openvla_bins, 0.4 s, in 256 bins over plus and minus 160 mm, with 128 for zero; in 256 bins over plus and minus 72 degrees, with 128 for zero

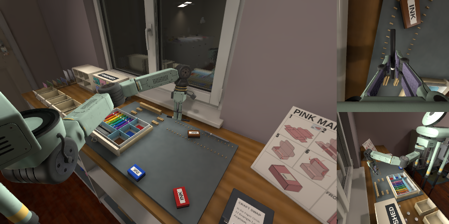R 54 24 865, -8 93 36, -33 31 -89, 11. Base. Camera 563, 0 -84 -54

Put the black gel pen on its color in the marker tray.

59 124 111 126 76 95 17 128 128 128
